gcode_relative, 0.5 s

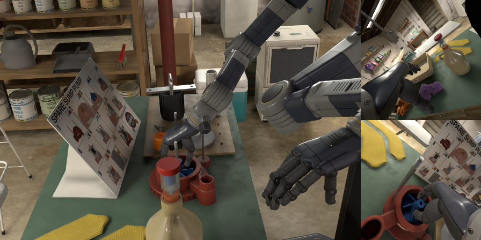R 522 -35 73, 0 2 -100, 95 -30 -1, 31, tips 15 24 124, 24 70 125, 6 70 125, -10 41 61, -22 40 55. L 389 428 311, 26 8 -96, -96 1 -26, 96, tips 15 12 123, 21 -106 124, 4 -106 125, -13 -107 122, -28 -104 102. Base. Camera 670 916 789, -14 -85 -51, -98 19 -5

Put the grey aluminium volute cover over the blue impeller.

T1 G91 G1 X0.4 Y-0.2 Z24.3 A0.0 B0.0 C0.0 S31.7
T1 M100 (ring) 0.1 0.2 3.7
T1 M100 (little) -0.3 0.8 3.7
